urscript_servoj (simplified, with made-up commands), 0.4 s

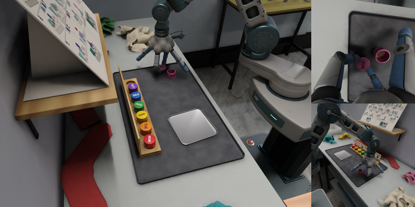R joints 65 -37 25 105 0 50 -78, 470 -332 39, 0 0 -100, 64 77 0, 32, tips 0 -25 157, 119 0 143, 0 26 158, -119 0 143. Torso joints 524. Base. Camera 746 526 650, -20 -70 -69, -96 28 -1
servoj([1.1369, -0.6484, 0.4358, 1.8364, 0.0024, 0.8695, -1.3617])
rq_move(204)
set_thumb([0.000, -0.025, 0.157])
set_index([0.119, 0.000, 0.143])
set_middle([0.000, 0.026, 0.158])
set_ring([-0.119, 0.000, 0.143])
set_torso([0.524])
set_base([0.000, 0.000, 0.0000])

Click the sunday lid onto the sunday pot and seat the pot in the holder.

servoj([1.1327, -0.7025, 0.2417, 1.9608, 0.0025, 0.9407, -1.3035])
rq_move(228)
set_thumb([0.000, -0.003, 0.144])
set_index([0.111, 0.000, 0.149])
set_middle([0.000, -0.011, 0.135])
set_ring([-0.111, 0.000, 0.149])
